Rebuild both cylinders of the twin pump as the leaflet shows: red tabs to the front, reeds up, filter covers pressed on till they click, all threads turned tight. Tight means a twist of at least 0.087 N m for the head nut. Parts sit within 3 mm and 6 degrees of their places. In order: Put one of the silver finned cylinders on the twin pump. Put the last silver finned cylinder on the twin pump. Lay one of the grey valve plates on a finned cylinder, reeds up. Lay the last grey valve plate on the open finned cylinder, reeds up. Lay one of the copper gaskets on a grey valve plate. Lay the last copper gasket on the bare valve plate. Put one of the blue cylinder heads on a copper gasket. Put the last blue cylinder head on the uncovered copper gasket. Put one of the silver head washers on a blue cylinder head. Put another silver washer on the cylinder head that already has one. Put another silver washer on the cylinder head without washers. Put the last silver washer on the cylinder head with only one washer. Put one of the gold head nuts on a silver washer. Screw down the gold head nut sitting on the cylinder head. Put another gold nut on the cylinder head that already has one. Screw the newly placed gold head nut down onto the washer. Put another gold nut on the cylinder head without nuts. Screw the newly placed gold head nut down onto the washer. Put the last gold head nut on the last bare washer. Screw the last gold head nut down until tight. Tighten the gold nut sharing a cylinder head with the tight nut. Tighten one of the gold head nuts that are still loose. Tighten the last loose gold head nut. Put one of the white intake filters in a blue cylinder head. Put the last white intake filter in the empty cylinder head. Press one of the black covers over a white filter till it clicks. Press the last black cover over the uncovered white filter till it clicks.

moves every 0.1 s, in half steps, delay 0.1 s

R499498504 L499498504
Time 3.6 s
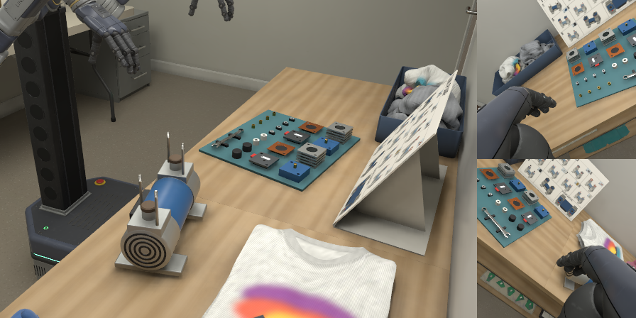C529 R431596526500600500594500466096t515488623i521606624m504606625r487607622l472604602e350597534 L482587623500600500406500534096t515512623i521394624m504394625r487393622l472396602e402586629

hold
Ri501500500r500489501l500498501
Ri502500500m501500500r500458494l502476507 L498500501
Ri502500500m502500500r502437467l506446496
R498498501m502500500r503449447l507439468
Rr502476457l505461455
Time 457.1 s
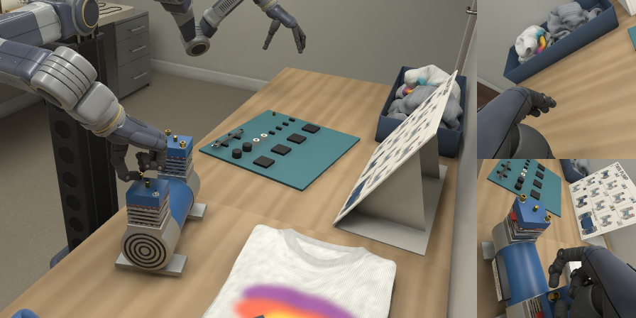C529 R463615430500600500581500559000t509536606i527555608m506545569r490542562l479540556e382571455 L543616645500600500401500516096t515512623i521394624m504394625r487393622l472396602e467619671

Rt506508498i495492497
Rt505505498i496495498
Rt506505498
Rt506505497
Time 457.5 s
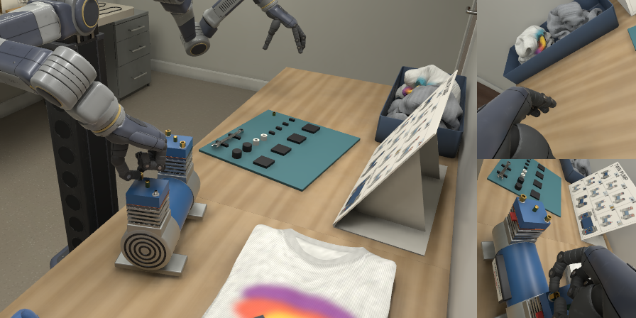C529 R463615430500600500581500559000t511537607i524553609m506545569r490542562l479540556e381571455 L543616645500600500401500516096t515512623i521394624m504394625r487393622l472396602e467619671

Rt506505497i497495496
Rt505505497
Rt505505497i497495496
Rt505506497
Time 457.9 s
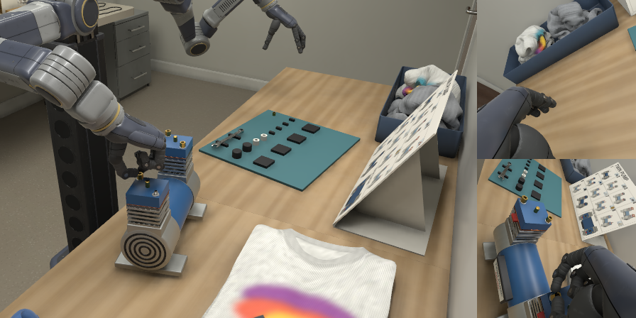C529 R462615431500600500581500559000t515536606i521555609m506545569r490542562l479540556e381571455 L543616645500600500401500516096t515512623i521394624m504394625r487393622l472396602e467619671

hold
hold
Rt502499500i499503500
Rt502497499i499506499
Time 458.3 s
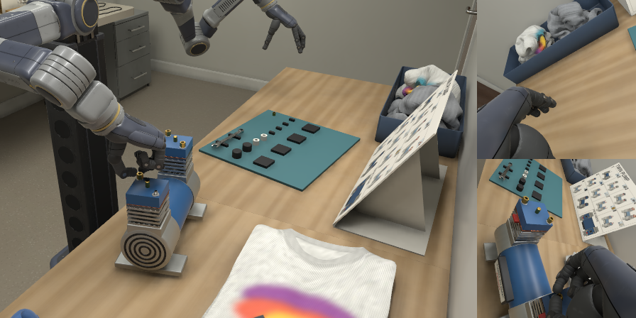C529 R462615431500600500581500559000t517535606i519555609m506545569r490542562l479540556e381572455 L543616645500600500401500516096t515512623i521394624m504394625r487393622l472396602e467619671

Rt500497500
Rt495498500i503503500
Rt492500500i507499500
Rt490502500i508497500
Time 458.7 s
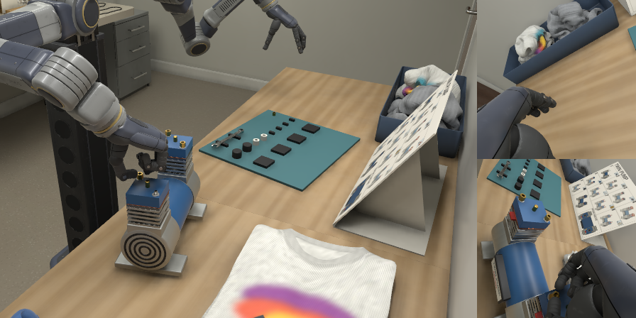C529 R463616430500600500581500559004t514533606i522560608m506545569r490542562l479540556e382571455 L543616644500600500401500516096t515512623i521394624m504394625r487393622l472396602e467619671

Ri505496500
Rt498504500i501495500
Rt504507499i497492498
Rt506509498i495491497
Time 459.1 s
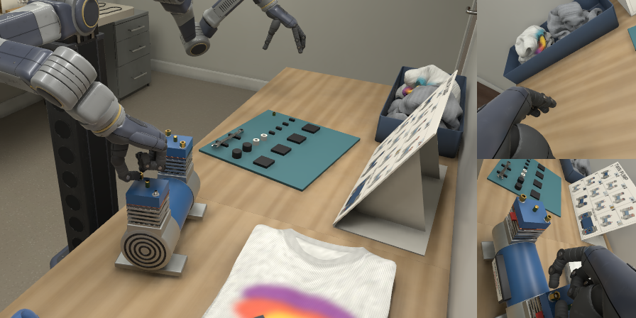C529 R463615430500600500581500559000t508536606i527555608m506545569r490542562l479540556e382571455 L543616645500600500401500516096t515512623i521394624m504394625r487393622l472396602e467619671

Rt506505499i496494498
hold
Rt506505497
Rt506505497i497495496
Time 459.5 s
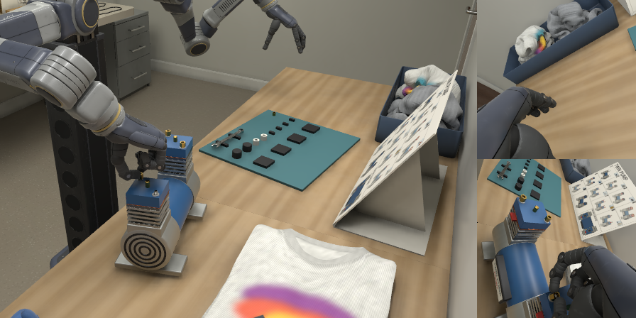C529 R463615430500600500581500559000t511537607i524553609m506545569r490542562l479540556e382571455 L543616645500600500401500516096t515512623i521394624m504394625r487393622l472396602e467619671

hold
Rt505505497i496495496
Rt505505497
Rt505506497
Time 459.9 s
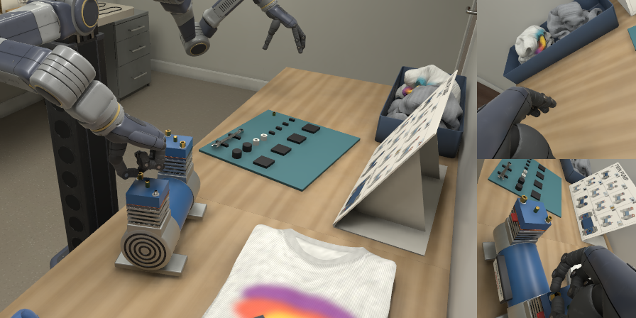C529 R462615431500600500581500559000t516536606i520555609m506545569r490542562l479540556e381571455 L543616645500600500401500516096t515512623i521394624m504394625r487393622l472396602e467619671

Rt504506497i500495496
Rt501499500i499502499
Rt502498499i499505499
Rt501497500i499506500
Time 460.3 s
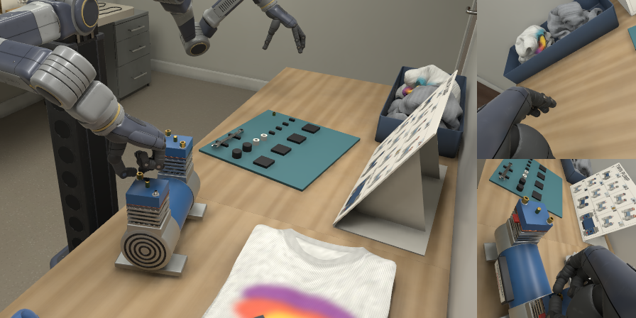C529 R462615431500600500581500559001t518535606i519556608m506545569r490542562l479540556e381572455 L543616645500600500401500516096t515512623i521394624m504394625r487393622l472396602e467619671

Rt498498500i502504500
Rt493499500i505501500
Rt490501500i508497500
Rt491502500i507496500
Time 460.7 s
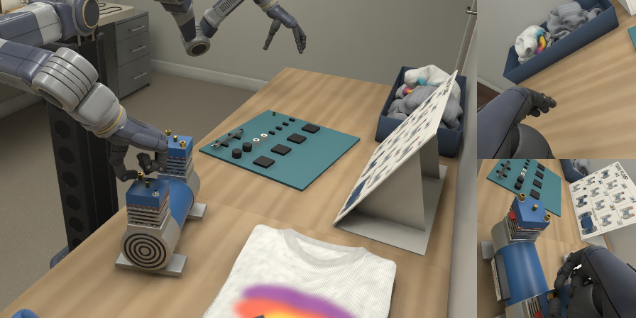C529 R463616430500600500581500559004t514533606i522560608m506545569r490542562l479540556e382571455 L543616644500600500401500516096t515512623i521394624m504394625r487393622l472396602e467619671

Rt496503500i503495500
Rt502506499i498494498
Rt506508498i495492497
Rt507506498
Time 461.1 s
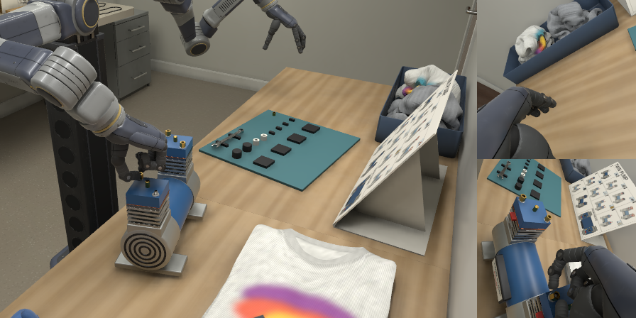C529 R463615430500600500581500559000t509537606i526553607m506545569r490542562l479540556e382571455 L543616645500600500401500516096t515512623i521394624m504394625r487393622l472396602e467619671

hold
Ri497495497
Rt505505498
Ri496495496
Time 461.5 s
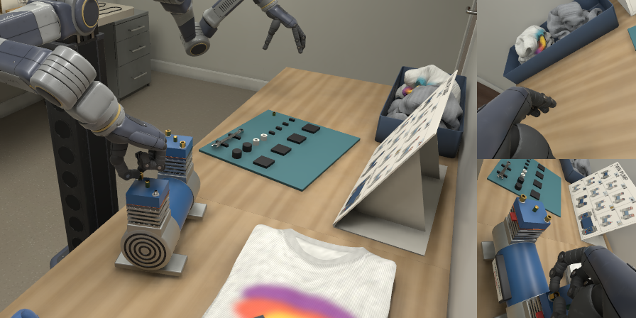C529 R463615430500600500581500559000t512537606i524554609m506545569r490542562l479540556e381571455 L543616645500600500401500516096t515512623i521394624m504394625r487393622l472396602e467619671

Rt506505497
hold
Rt505506497
Rt504506497i499494496
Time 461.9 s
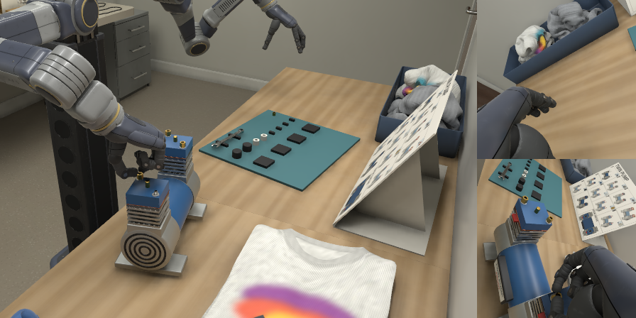C529 R462615431500600500581500559000t516536606i520555609m506545569r490542562l479540556e381572455 L543616645500600500401500516096t515512623i521394624m504394625r487393622l472396602e467619671

Rt501499500i498501500
Rt501498500i498503500
Rt501497500i499506500
Rt499498500i500505500
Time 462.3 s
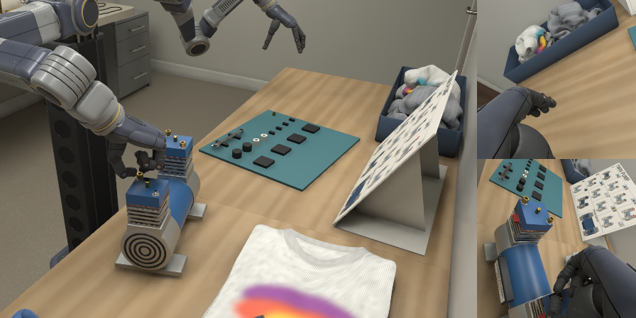C529 R463615430500600500581500559001t518534606i518556608m506545569r490542562l479540556e382572455 L543616645500600500401500516096t515512623i521394624m504394625r487393622l472396602e467619671

Rt495499500i504502500
Rt492501500i508498500
Rt491502500i509496500
Rt494503500i505496500
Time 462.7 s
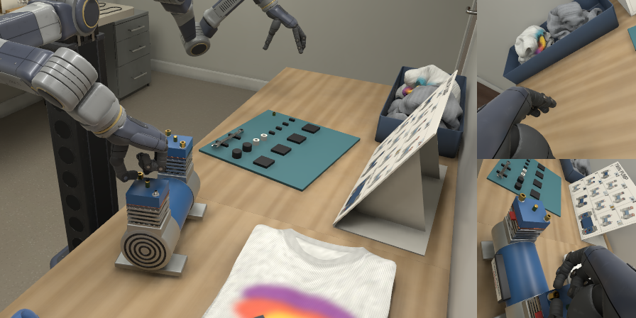C529 R463615430500600500581500559003t510534606i526558608m506545569r490542562l479540556e382571455 L543616645500600500401500516096t515512623i521394624m504394625r487393622l472396602e467619671

Rt500505499i500494498
Rt504507498i495492497
Rt506508498i495492497
Rt506505499
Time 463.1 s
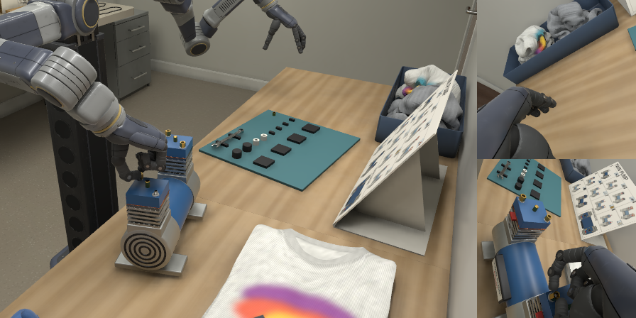C529 R463615430500600500581500559000t509537606i525553607m506545569r490542562l479540556e382571455 L543616644500600500401500516096t515512623i521394624m504394625r487393622l472396602e467619671

Rt507505498i497495497
hold
Rt508505497i496495497
Ri496495496
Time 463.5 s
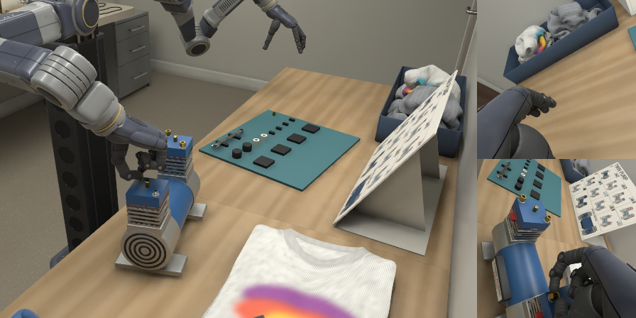C529 R463615430500600500581500559000t509537607i524553608m506545569r490542562l479540556e382571455 L543616645500600500401500516096t515512623i521394624m504394625r487393622l472396602e467619671

Rt509505496i496495496
Rt508506496
Rt506507497i499494496
hold
